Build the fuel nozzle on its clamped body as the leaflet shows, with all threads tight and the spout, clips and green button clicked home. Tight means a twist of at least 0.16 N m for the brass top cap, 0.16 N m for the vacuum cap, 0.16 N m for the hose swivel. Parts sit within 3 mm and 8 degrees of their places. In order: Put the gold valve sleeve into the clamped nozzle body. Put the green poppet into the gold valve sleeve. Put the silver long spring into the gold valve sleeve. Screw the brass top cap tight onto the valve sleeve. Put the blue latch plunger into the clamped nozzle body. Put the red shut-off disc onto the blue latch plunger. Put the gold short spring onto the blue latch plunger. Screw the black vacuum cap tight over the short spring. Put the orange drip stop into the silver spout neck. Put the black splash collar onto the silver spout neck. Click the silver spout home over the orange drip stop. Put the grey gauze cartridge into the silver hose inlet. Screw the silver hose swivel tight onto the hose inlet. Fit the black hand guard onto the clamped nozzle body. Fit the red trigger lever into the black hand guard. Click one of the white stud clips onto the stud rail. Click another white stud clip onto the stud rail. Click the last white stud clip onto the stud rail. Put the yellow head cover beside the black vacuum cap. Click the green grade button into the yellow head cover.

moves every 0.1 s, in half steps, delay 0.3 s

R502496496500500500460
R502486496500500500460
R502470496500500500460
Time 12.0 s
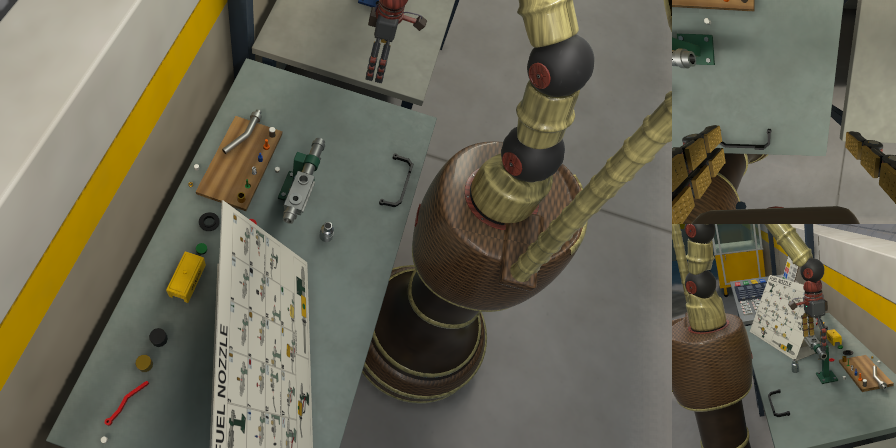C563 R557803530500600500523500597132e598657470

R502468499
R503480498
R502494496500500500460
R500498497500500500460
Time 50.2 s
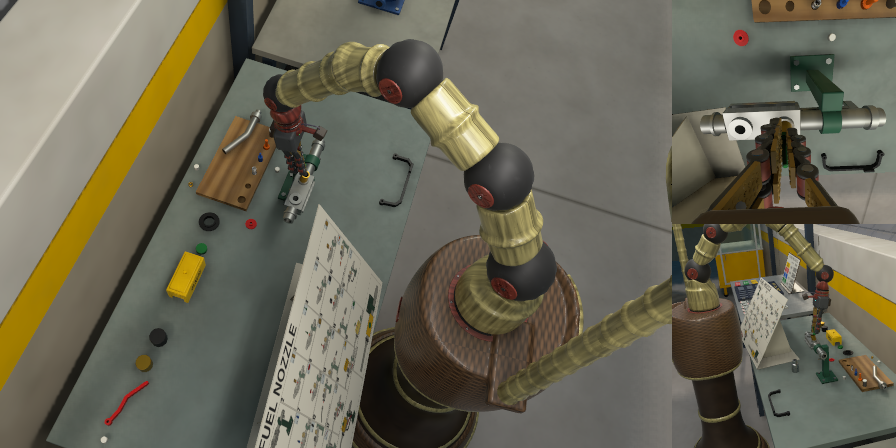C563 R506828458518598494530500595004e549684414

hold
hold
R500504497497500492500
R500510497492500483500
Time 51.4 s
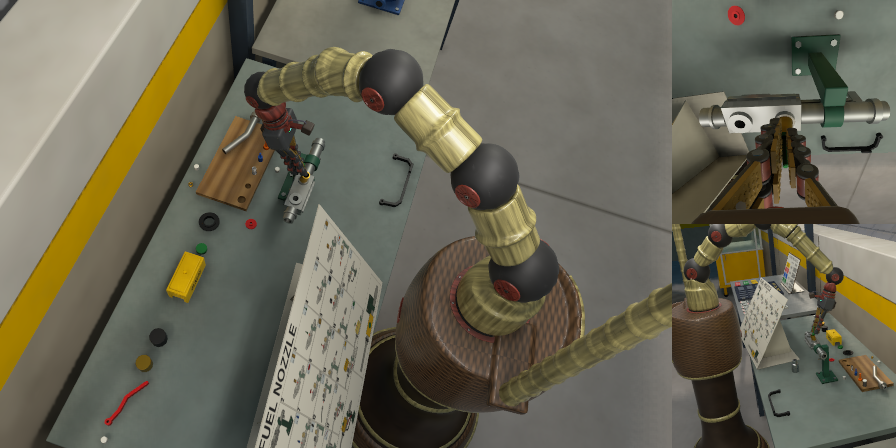C563 R506829458534593487531502595004e541693418

R508534494
R508518494
R508500494
R508482494
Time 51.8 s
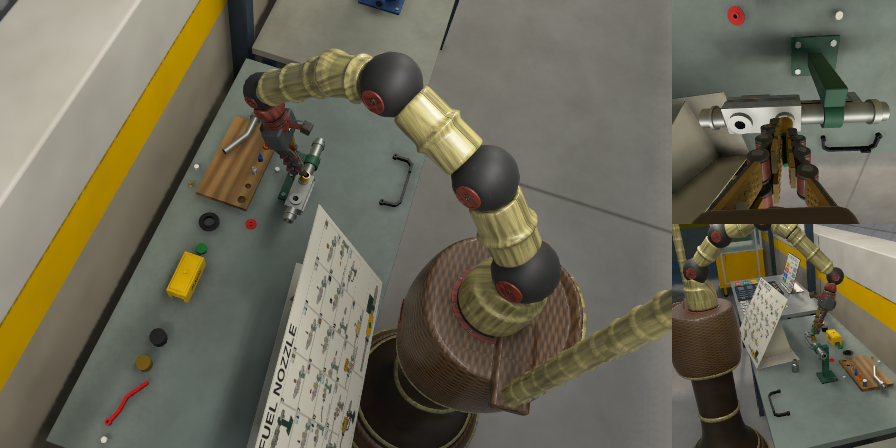C563 R505829458534593488531501595004e541694418

R508466494
R508458494
R508468494
hold
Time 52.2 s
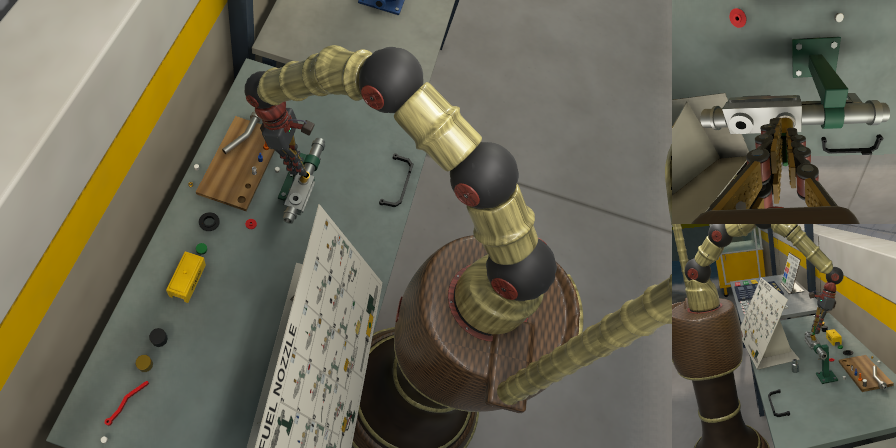C563 R505827458532594487531502595004e543690416

hold
hold
R499498498
hold
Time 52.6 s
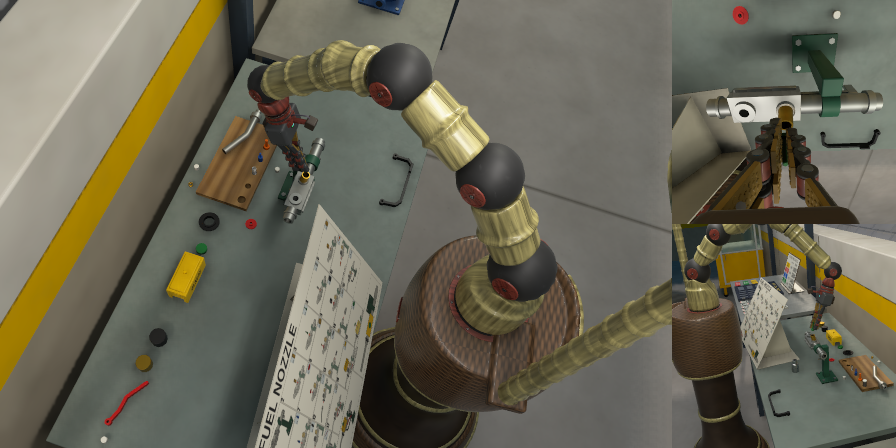C563 R506823458532594487531502595004e544688416

hold
R518492494
R535492490502504503500
R565506490506508505500
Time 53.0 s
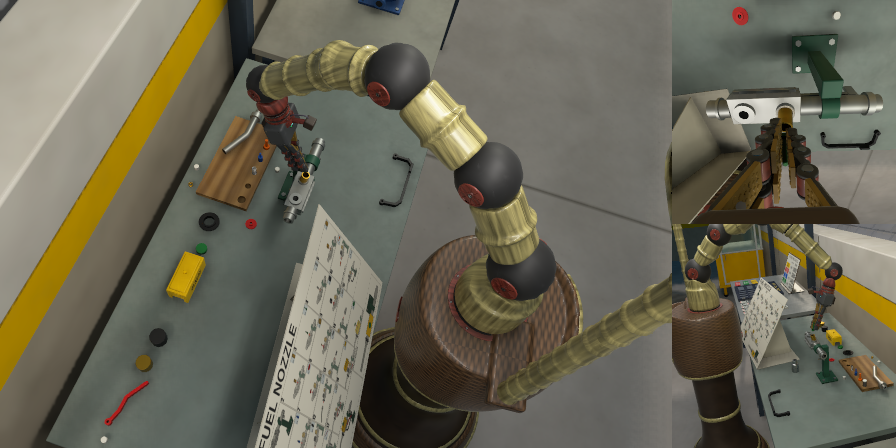C563 R506824458532594487531502595004e544688416

R590528488508510507500
R599562491506512508500
R592590494507512509500
R580612499508510507500
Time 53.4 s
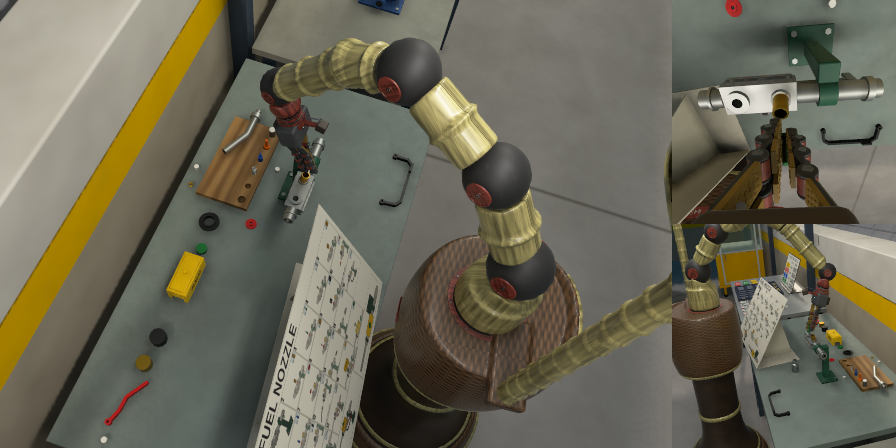C563 R517826456529595489535500594004e551682415

R569618504506508505500
R561622506506506505500
R556624507505506506500
R551622504504506505500e495588555
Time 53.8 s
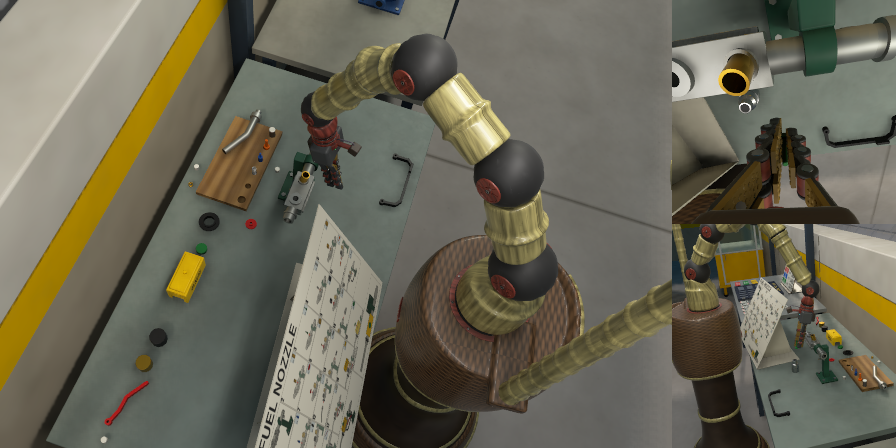C563 R534847457523597491542499591004e555689423

R544612504505504504500e495586549
R528588504e491576537
R514566502
R503540500501500502500
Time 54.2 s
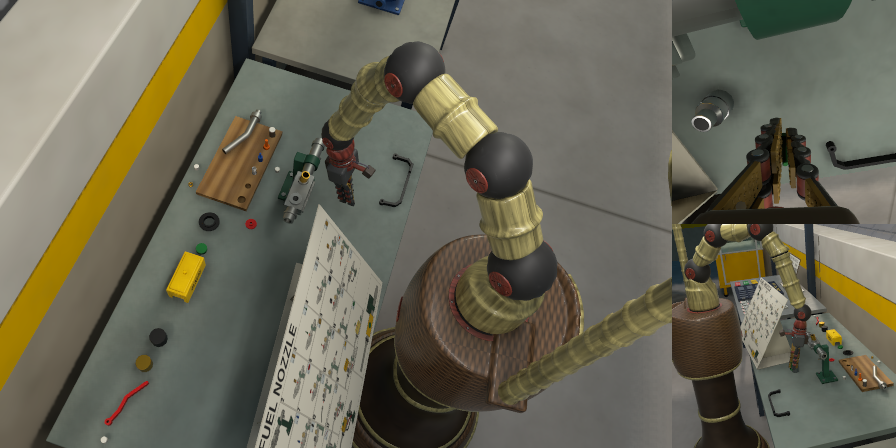C563 R544871458520598491545499589004e555706433

R502528499
R500514500
R502508499
hold
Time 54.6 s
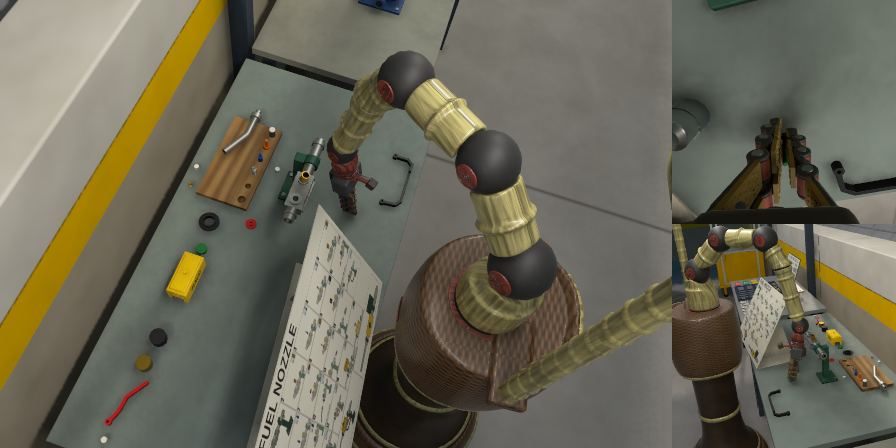C563 R546882459519598492546498589004e554714437

hold
R502500496
R502498496500500500510
hold
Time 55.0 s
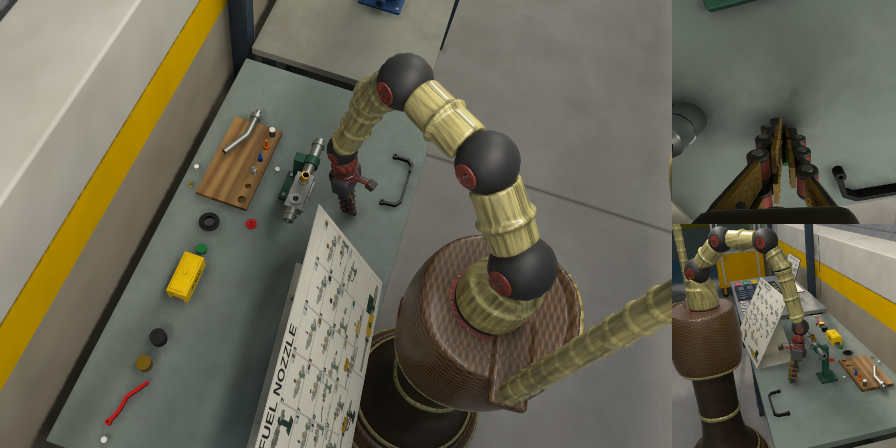C563 R546883459519598492546498589004e554716437

hold
hold
hold
R503498498
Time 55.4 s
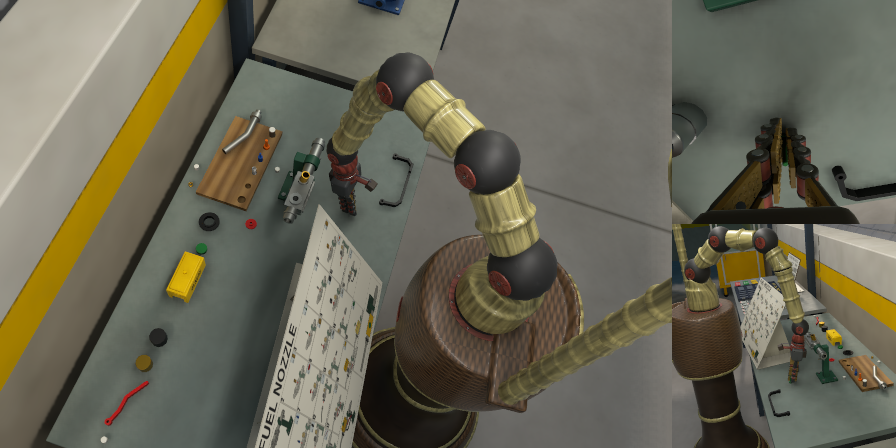C563 R546883459519598492546498589005e554715437

R503496498
R500490497
R499480498
R497462500
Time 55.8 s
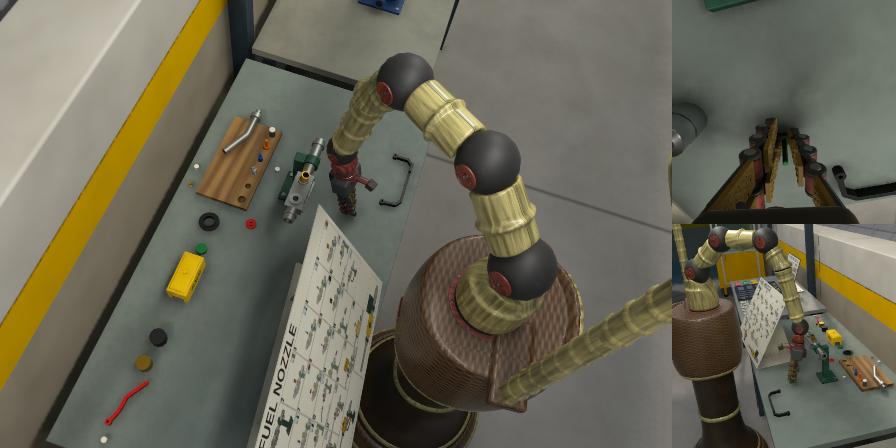C563 R546883459519598492546498589015e554715437

R493444501501500502519
R486428498
R478418494502498503500
R464404490502496506500
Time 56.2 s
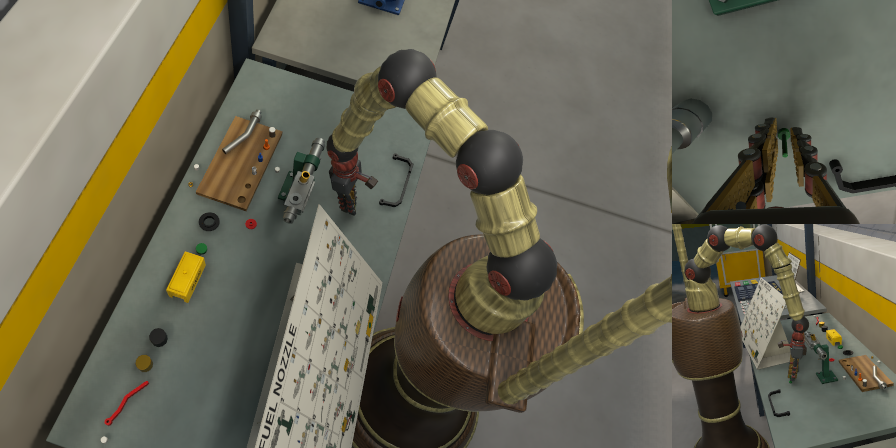C563 R545876459518598493546498589016e555710435

R453390486503496510500
R445380485504494515500
R444378483504492518500
R441380485506490521500
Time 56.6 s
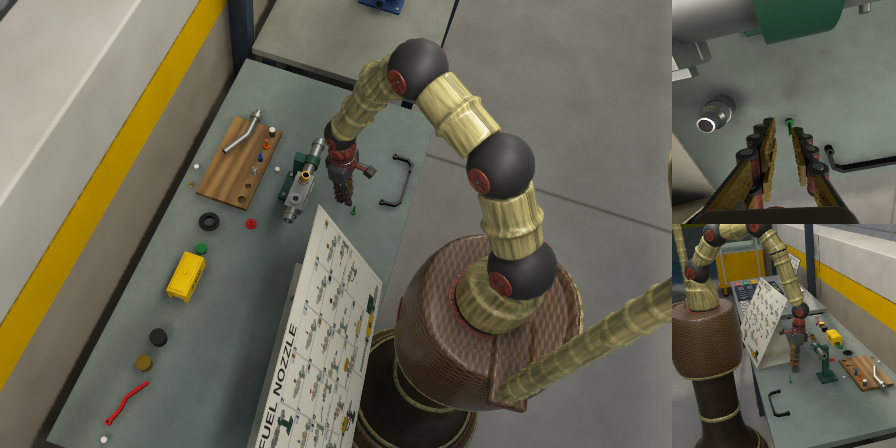C563 R538858458514599495544498590026e557694427

R436384486508490524500
R431396493509488528500
R430412498511486530500
R441448505510488525500
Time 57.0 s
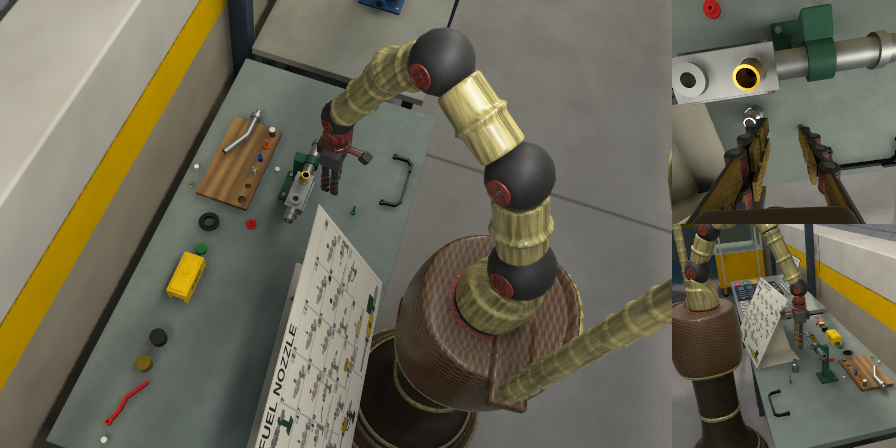C563 R526835455500600501538499592035e562675414

R455482507508492519500
R474506505
R490512503501498504500
R500508497
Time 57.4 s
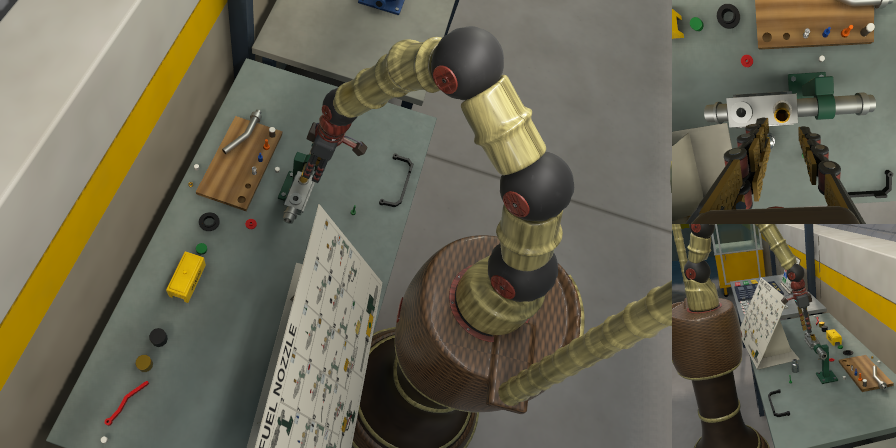C563 R514823455483598506531499595035e567669407

hold
hold
hold
hold
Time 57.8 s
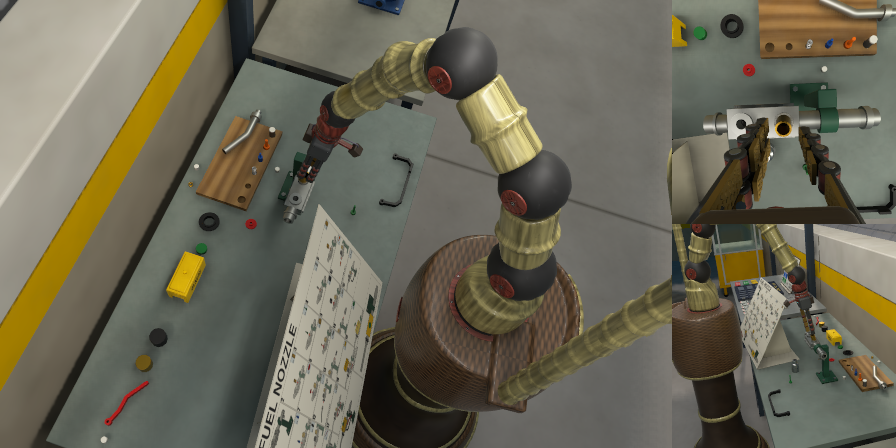C563 R513826456482598506530499595035e566670408

R497506500
R496516501502500499500
R496524501
R497524500503500498500
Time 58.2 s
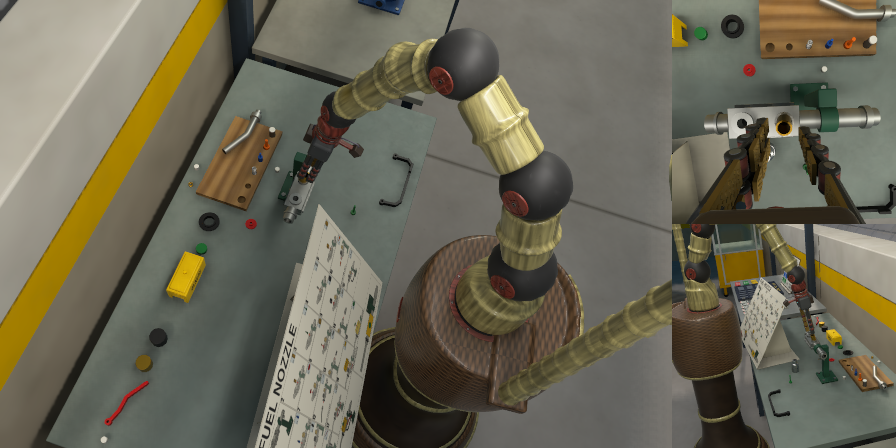C563 R513825456481598507530499595035e566670408

R499522498
R499516498
hold
R502500496
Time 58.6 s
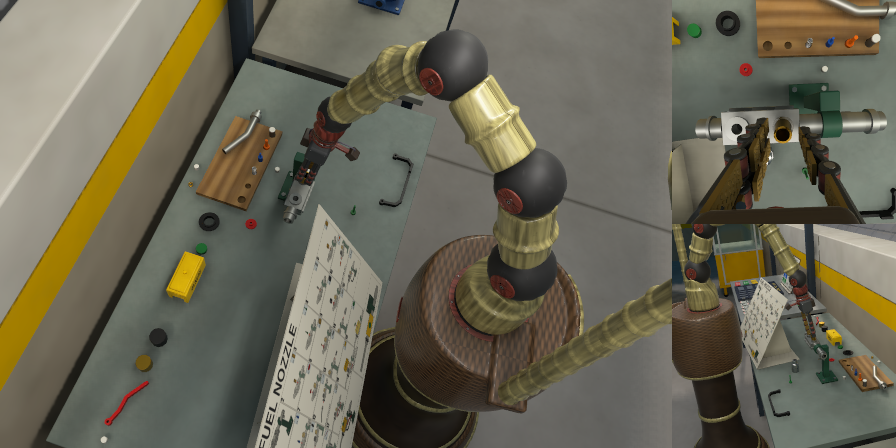C563 R511831456483598508530498595035e562674411

hold
R502496496500500500482
hold
hold
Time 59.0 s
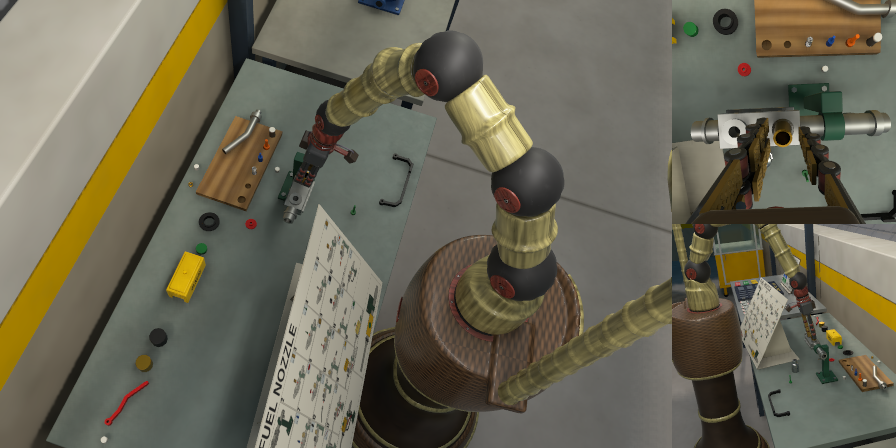C563 R511833456483598508530498595035e562675411

hold
hold
hold
hold
hold
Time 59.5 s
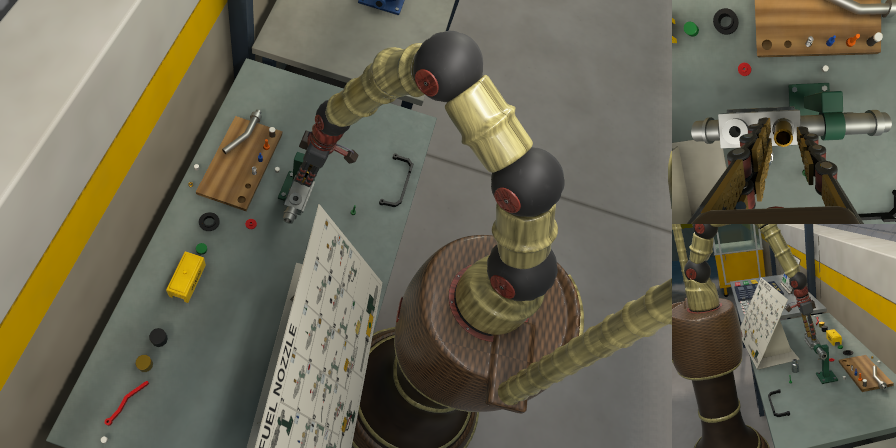C563 R511833456483598508530498595023e562675411

hold
R499496498496500495500
R497494500493500488500
R496492501492500483500
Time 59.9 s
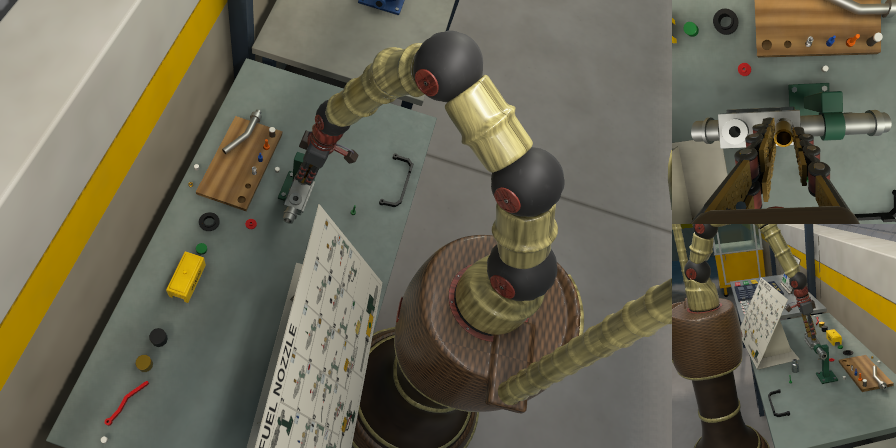C563 R511833456483598508530498595021e562675411

R496492501494500482500
R496492501493500485500
R497492500493500485500
hold
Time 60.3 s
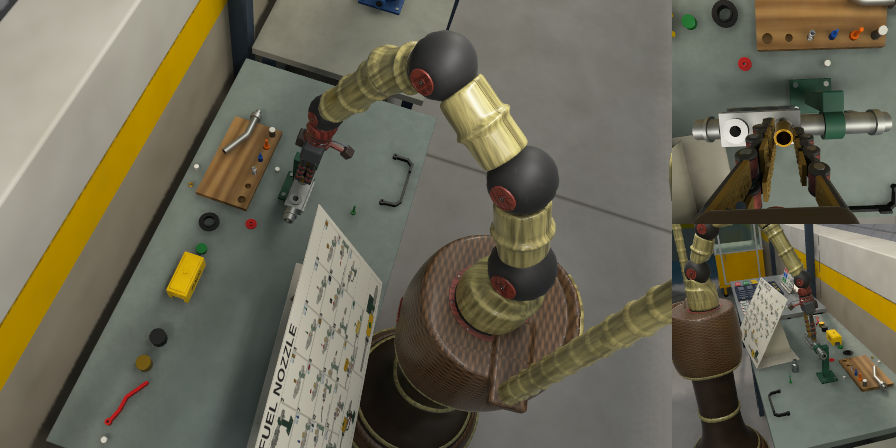C563 R510832457490599504530499595020e559676412

hold
hold
R502502496502500499500
R500508497
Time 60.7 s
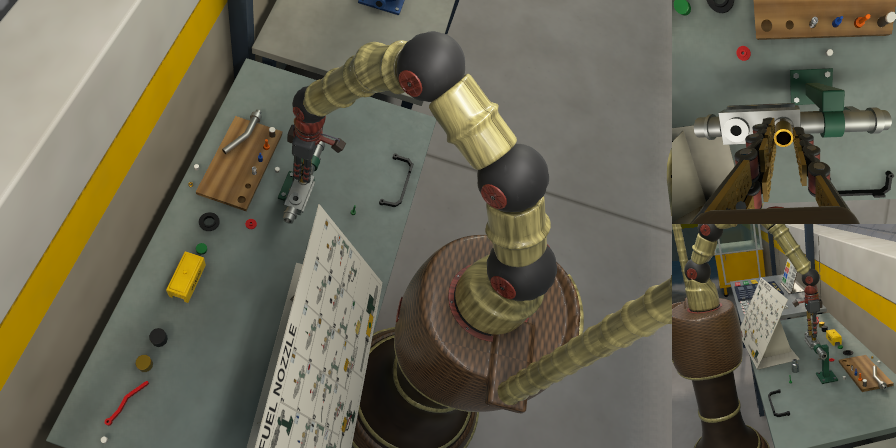C563 R509832457500600500530500595020e556678413

R500508497502500499500
hold
hold
hold
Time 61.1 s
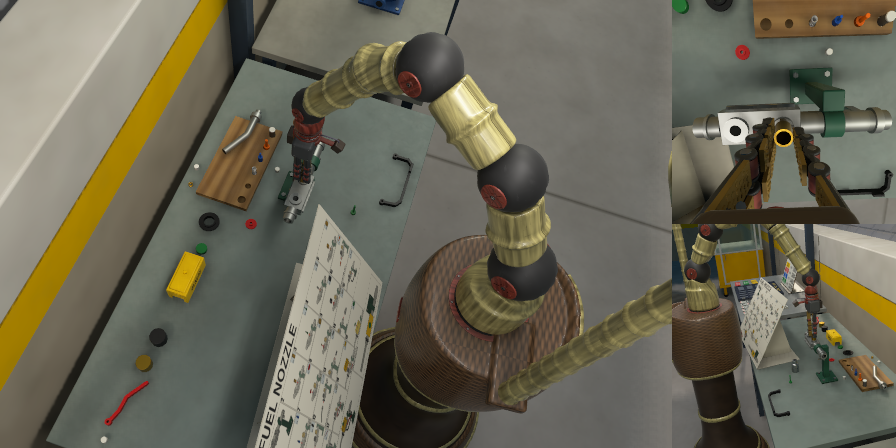C563 R509832457500600501530499595021e555679413

R505498496502504506500
R506494495504508512500
R506494495504516512500
R505494496502522506500
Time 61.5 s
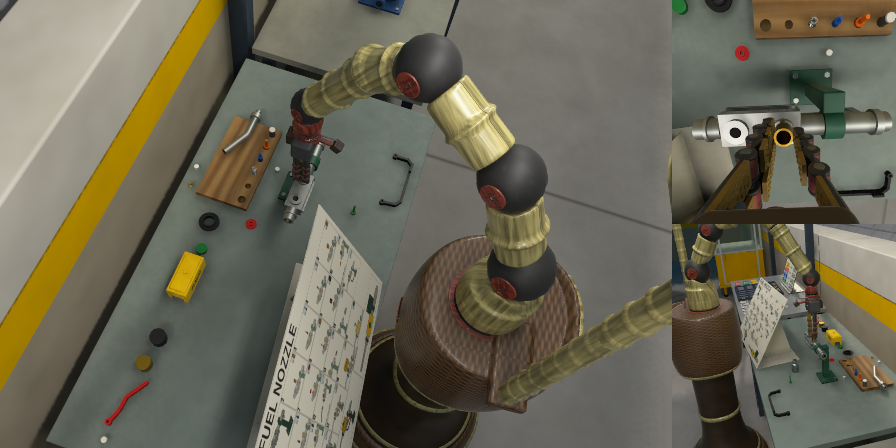C563 R509832457500600501530499595020e555679413

R502498496501526502500
R502500496500528500500
R502500496500530500500
R503498498500530500500
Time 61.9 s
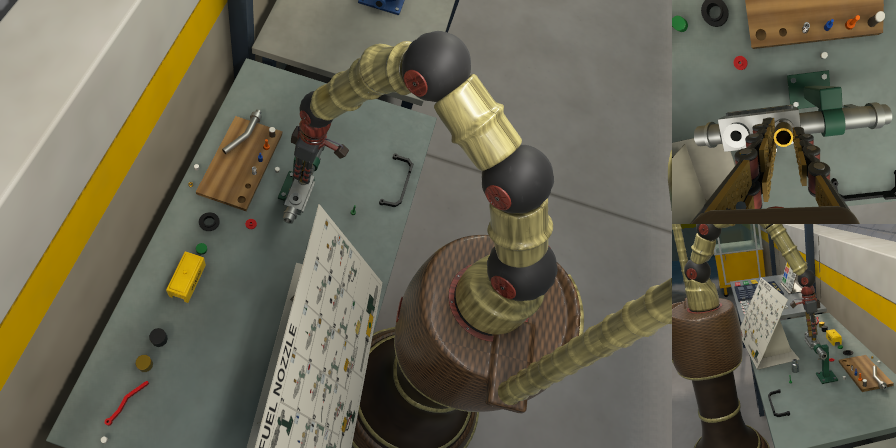C563 R510832457494600504542499591020e557677412

R503498498500530500500
R502500496500528500500
R502500496500518500500
hold
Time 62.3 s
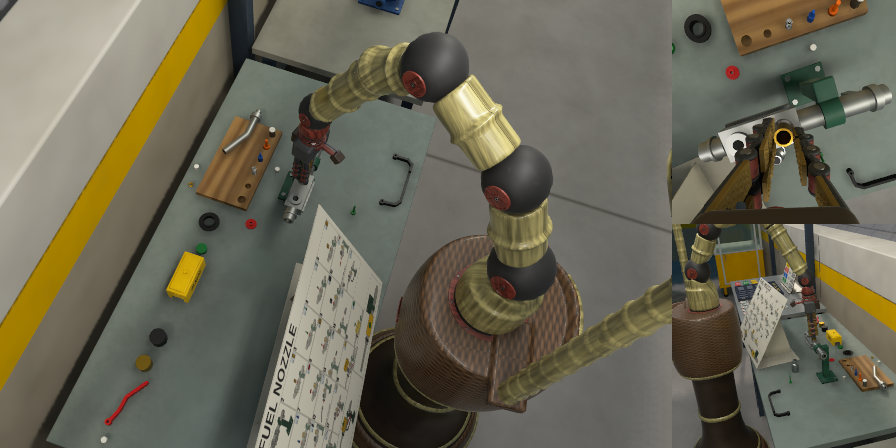C563 R510833457495600505559499580020e557677412

hold
R502504499
R502512499
R502516499
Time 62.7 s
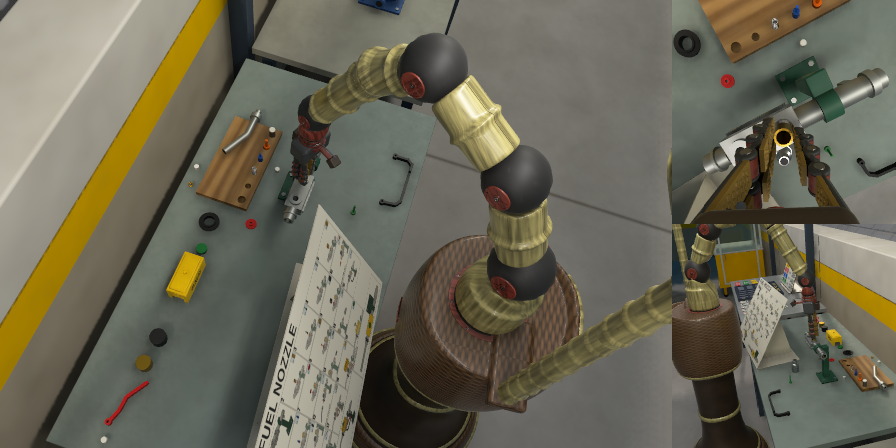C563 R510833457495600505568499574020e556677412

R502512499
hold
R502498496
hold
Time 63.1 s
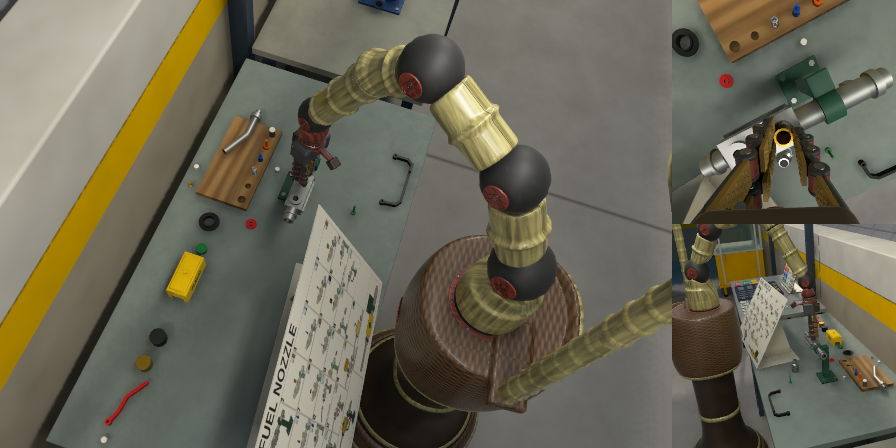C563 R510836457495600505568499574020e555679413

hold
R502500496500500500510
hold
hold
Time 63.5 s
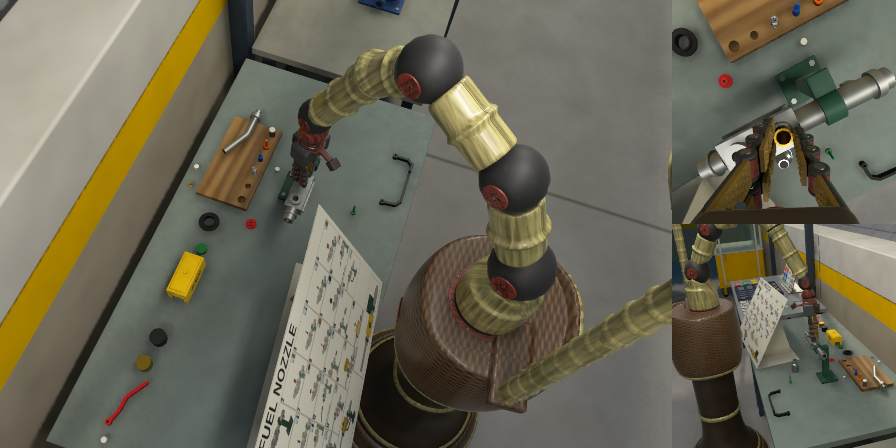C563 R510836457495600505568499574020e555679413

hold
hold
hold
R503494498
R505486496
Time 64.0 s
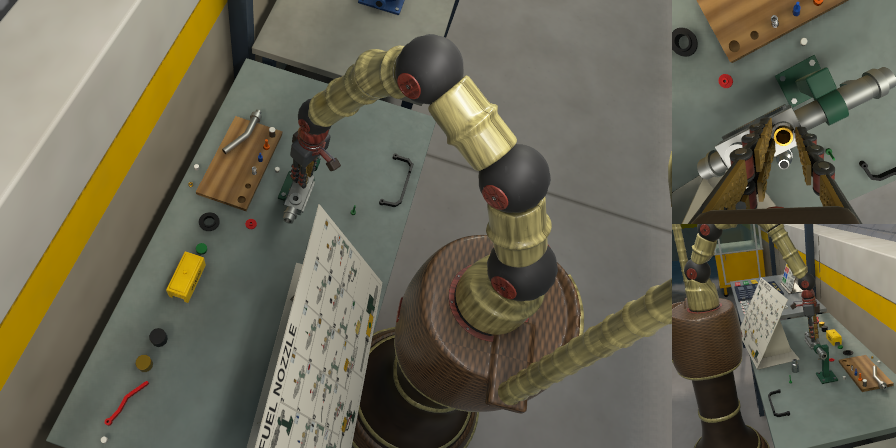C563 R510837457495600505568500574030e555679413

R516478482500500500489
R536474462500502500500
R561490445499502498500
R584514442498504497500
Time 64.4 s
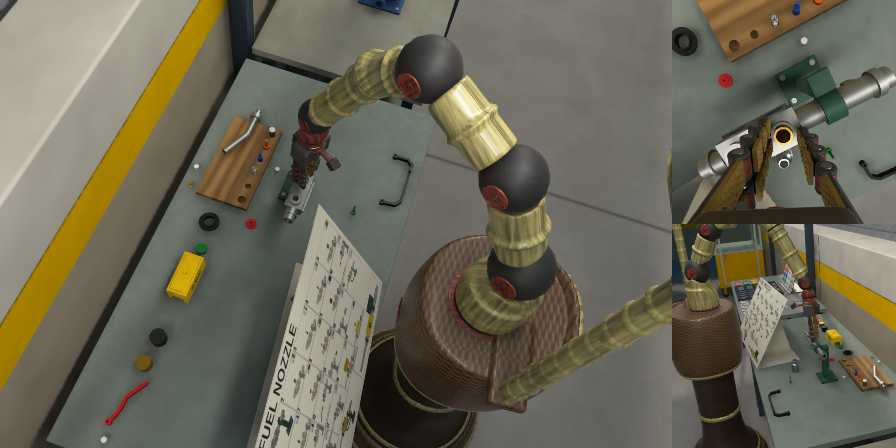C563 R510835457495600505568500574031e556678412

R596544461496504498500
R598568492496506498500
R591586523495506496500
R582596540496508495500
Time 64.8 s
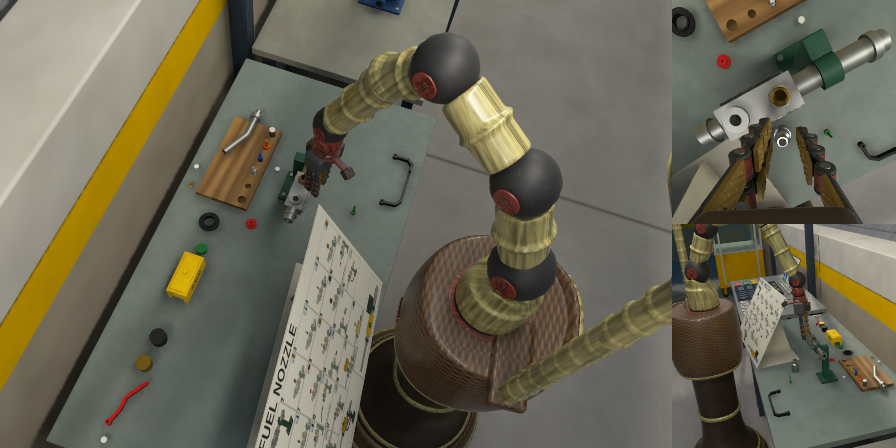C563 R523836447496600504569499572023e562674410

R568596548496506495500e501580583
R556590545498506497500e502582577
R540570535e501568560
R525546519502502499500
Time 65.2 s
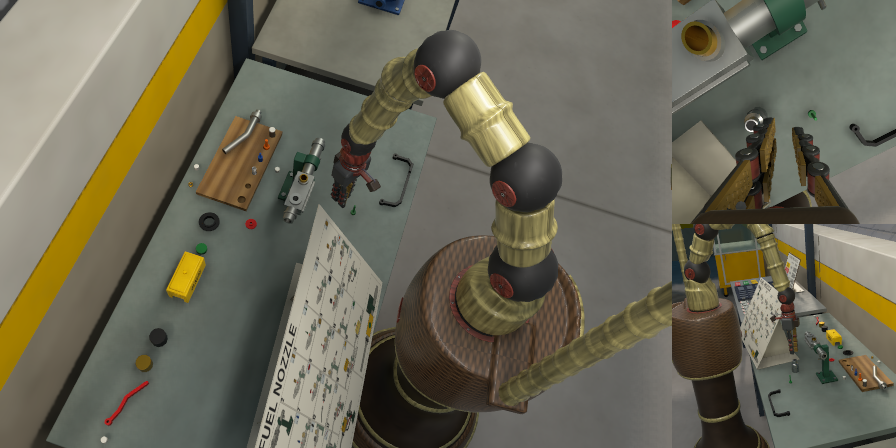C563 R541854452498600501572501569020e564688425

R510518510
R503506500
hold
hold
